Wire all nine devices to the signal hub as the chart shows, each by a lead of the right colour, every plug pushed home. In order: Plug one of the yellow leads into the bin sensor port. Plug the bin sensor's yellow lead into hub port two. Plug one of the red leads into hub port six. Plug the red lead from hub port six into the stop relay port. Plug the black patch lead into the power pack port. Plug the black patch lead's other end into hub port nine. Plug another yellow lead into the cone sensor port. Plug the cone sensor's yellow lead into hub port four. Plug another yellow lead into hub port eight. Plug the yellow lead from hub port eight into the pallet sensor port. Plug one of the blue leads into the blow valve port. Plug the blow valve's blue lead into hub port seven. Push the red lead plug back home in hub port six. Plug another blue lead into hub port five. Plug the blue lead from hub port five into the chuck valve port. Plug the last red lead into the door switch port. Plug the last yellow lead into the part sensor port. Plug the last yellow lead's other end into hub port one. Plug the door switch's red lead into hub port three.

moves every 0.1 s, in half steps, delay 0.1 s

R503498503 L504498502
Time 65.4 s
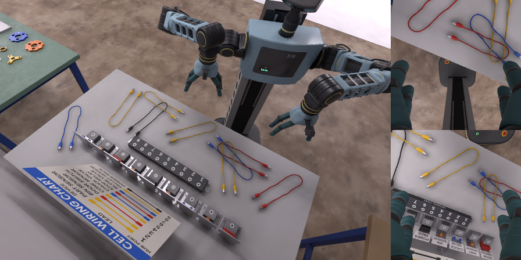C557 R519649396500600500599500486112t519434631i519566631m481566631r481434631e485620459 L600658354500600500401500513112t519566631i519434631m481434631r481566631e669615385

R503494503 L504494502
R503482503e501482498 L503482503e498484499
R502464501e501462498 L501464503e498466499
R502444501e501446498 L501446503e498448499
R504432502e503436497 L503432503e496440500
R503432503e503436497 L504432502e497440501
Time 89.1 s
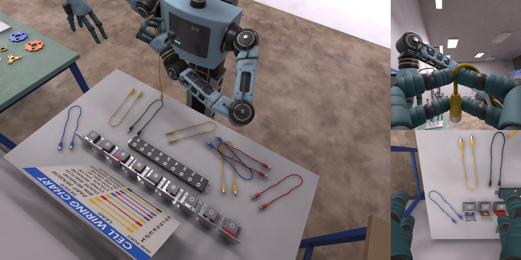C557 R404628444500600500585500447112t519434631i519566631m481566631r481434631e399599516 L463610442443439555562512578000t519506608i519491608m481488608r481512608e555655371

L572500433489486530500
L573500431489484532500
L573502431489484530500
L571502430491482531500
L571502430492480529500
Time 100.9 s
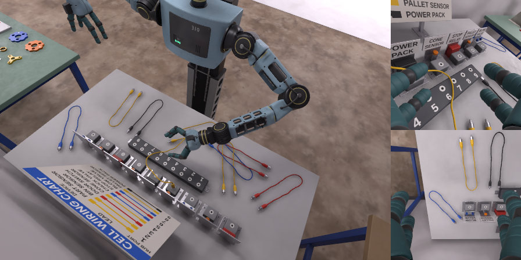C557 R405628444500600500585500447112t519434631i519566631m481566631r481434631e399599516 L488692355408539497481462590064t519540624i519460624m481460623r481540624e605646385

L534526547533540447500
L534530547530534439500t500495495i500508492m500508492r500492492
L533530546526524433500t500486487i500514487m500514487r500487487
L531532546522516427500r500488488
L527534544515508424500t500490491i500509491m500509492r500491491
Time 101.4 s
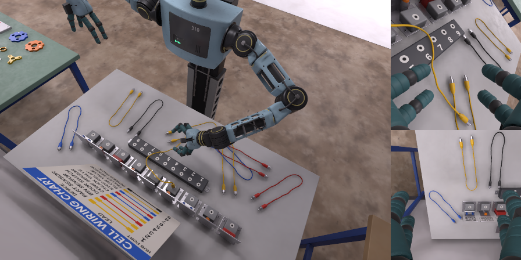C557 R405628444500600500585500447112t519434631i519566631m481566631r481434631e399599516 L494698365430564531488447584052t519534619i519466618m481467618r481533618e600645380

L523534542509502423500t500492496i500508495m500508496r500492495
L521534542501494425500t500497499i500505498m500505498r500495498
L520534541494486428500t500498499i500502499m500502499r500498499
L517534542484480430500t500497498i500504498m500504498r500496498
L514536543477474436500t500498499i500502499m500501499r500498499
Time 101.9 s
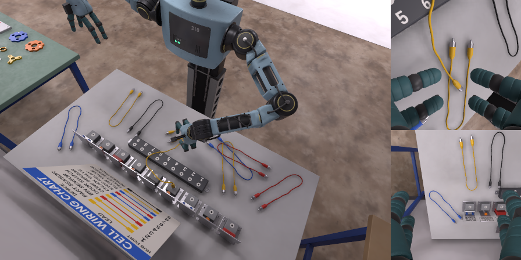C557 R404628444500600500585500447112t519434631i519566631m481566631r481434631e399599516 L500706374469588536462453580029t519523610i519477610m481478609r481523609e590647374

L514536545471468446500m500501500r500499500
L512540549465464455500
L512546553461460468500e460522496
L513552557461460479500
L511550550469468491500
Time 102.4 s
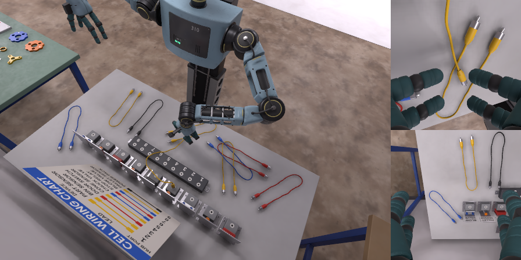C557 R404628444500600500585500447112t519434631i519566631m481566631r481434631e399599516 L503714382498599515434488574025t519521609i519479609m481479609r481521609e580651372

L509544541479478498500
L506530526
L505516515
L504506506497498501500
hold
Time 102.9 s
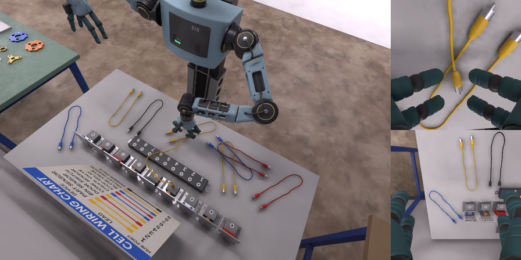C557 R404628444500600500585500447112t519434631i519566631m481566631r481434631e399599516 L504722389501600500423500563025t519521609i519479609m481479609r481521609e578655373

L502500501
hold
L502508501500496500500
L506526500500492500500
L508542501500488500500
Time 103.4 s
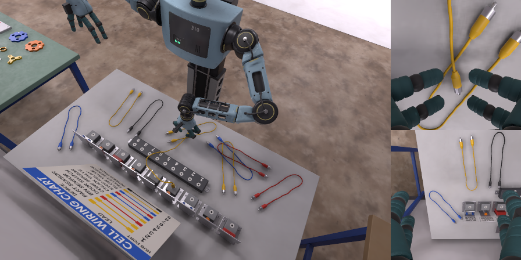C557 R404628444500600500585500447112t519434631i519566631m481566631r481434631e399599516 L504723390500600500422501562025t519521609i519479609m481479609r481521609e578655373

L508552501501488503500
L506550500499490502500
L504538502
L508526497
L519514491
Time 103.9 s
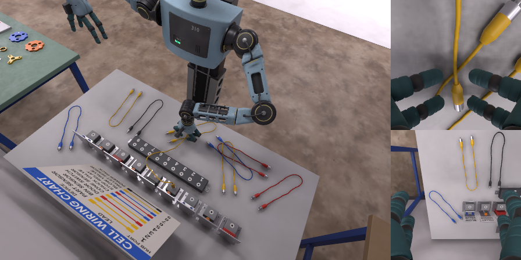C557 R404628444500600500585500447112t519434631i519566631m481566631r481434631e399599516 L505732390500600500418500557025t519521609i519479609m481479609r481521609e578659375

L532508481
L545504471e539474499
L552502465
L556500465
L547500472
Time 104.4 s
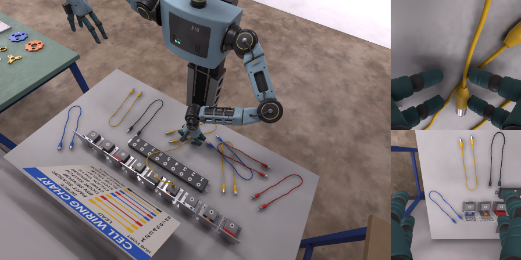C557 R404628444500600500585500447112t519434631i519566631m481566631r481434631e399599516 L512734385500600500418500557025t519521609i519479609m481479609r481521609e584656376

L529502482
L512506492
L502506501
L497506503
hold
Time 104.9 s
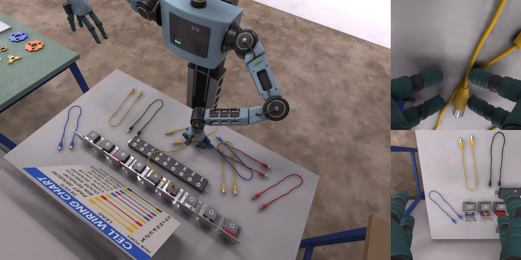C557 R404628444500600500585500447112t519434631i519566631m481566631r481434631e399599516 L516734382500600500418500557024t519520608i519479609m481479609r481521609e588653377

Lt500501501
Lt500502502
hold
Lt500503502
hold
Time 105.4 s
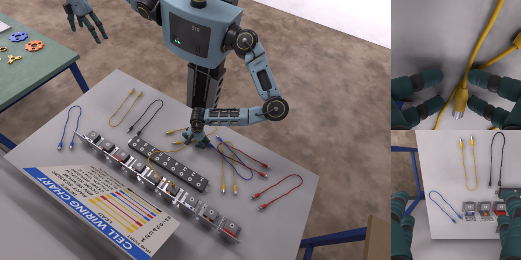C557 R405628444500600500585500447112t519434631i519566631m481566631r481434631e399599515 L516734382500600500418500557023t519519608i519479609m481479609r481521609e588654377

L501498503
L501496503t500503503
L498494504t500503503
L492492508t500503502
L481494514500498500500
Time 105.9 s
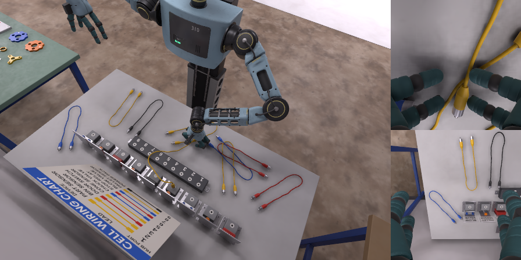C557 R404628444500600500585500447112t519434631i519566631m481566631r481434631e399599515 L516734382500600500418500557026t519521610i519479609m481479609r481521609e588653377

L473496519500494500500
L463498526503490499500t500499499
L457498530503488499500t500498499
L451498534500490500500t500498499
L453500534500490500500t500499499
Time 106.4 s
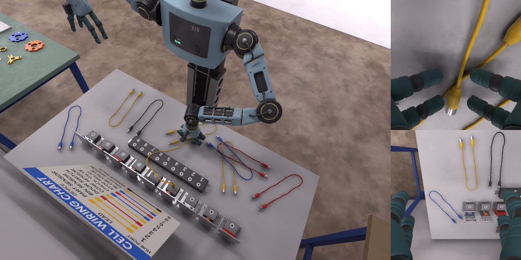C557 R404628444500600500585500447112t519434631i519566631m481566631r481434631e399599516 L509733386500600501415500553026t519522610i519479609m481479609r481521609e583657376

L466502525
L482506516
L498508506
L507508499
hold
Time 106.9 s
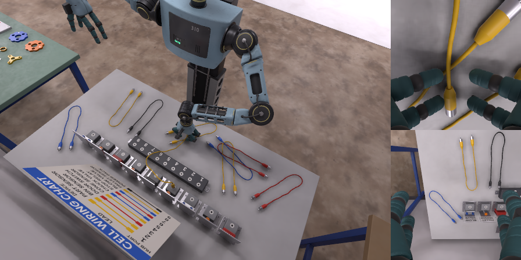C557 R404628444500600500585500447112t519434631i519566631m481566631r481434631e399599516 L504734390501600501413500550025t519521609i519479609m481479609r481521609e577661376

hold
hold
hold
L504494502e500492496
L507488503
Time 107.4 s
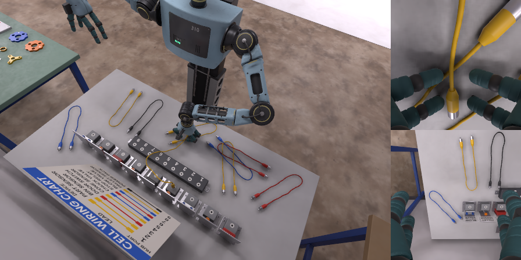C557 R404628444500600500585500447112t519434631i519566631m481566631r481434631e399599516 L505735390500600501413500549025t519521609i519479609m481479609r481521609e577661376

L512488512503500499500
L519490523509500495500
L520494530511500494500
L521498533514500493500
L517504527517500490500
